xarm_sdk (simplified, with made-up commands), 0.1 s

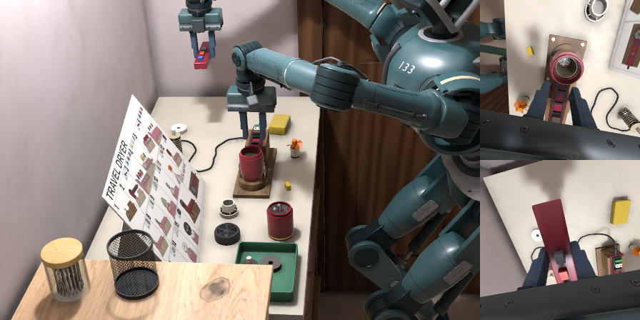R 582 -288 227, -1 0 -100, -98 20 1, 34. L 478 23 141, 0 -1 -100, 97 -26 0, 31. Base. Camera 561 1622 1077, -2 -85 -53, -100 7 -7
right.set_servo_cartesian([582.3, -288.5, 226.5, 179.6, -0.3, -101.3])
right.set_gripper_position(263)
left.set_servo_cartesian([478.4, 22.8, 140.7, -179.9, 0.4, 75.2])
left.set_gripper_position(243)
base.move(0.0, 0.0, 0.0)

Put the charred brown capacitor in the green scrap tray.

right.set_servo_cartesian([588.4, -299.9, 227.5, 179.8, -0.6, -101.3])
right.set_gripper_position(187)
left.set_servo_cartesian([472.4, -32.4, 135.7, -180.4, 0.5, 77.2])
